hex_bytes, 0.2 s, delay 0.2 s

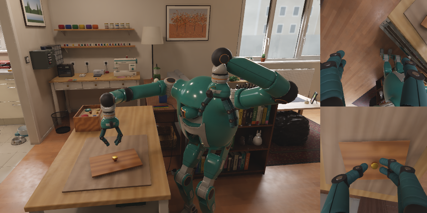R -256 548 960, 0 100 0, 92 0 40, 26, tips 0 -22 146, 12 21 147, -12 21 146. L 220 327 761, 0 100 0, -71 0 70, 126, tips 0 75 145, 12 -74 147, -12 -74 147. Base. Camera 662, 0 34 94, 100 1 0

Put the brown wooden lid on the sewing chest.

7C4806837800800800CC1800800800800800800800800800800800800800800800000800800800800800800800800800800800800
